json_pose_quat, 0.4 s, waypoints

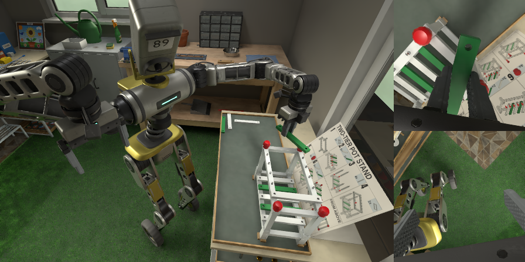R 247 -319 474, 0 0 -100, 0 -100 0, 110. L 484 277 309, -1 1 -100, 36 93 0, 21. Base. Camera 651 -405 844, -53 54 -66, 72 69 -1
{"right": {"position": [0.247, -0.319, 0.474], "rotation": [0.000, 1.000, 0.000, 0.000], "gripper": 0.110}, "left": {"position": [0.484, 0.277, 0.309], "rotation": [0.005, -0.183, -0.983, -0.002], "gripper": 0.021}, "base": [0.000, 0.000, 0.000]}

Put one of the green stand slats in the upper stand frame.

{"right": {"position": [0.247, -0.318, 0.474]}, "left": {"position": [0.541, 0.174, 0.315], "rotation": [0.002, 0.155, -0.988, -0.001], "gripper": 0.000}}
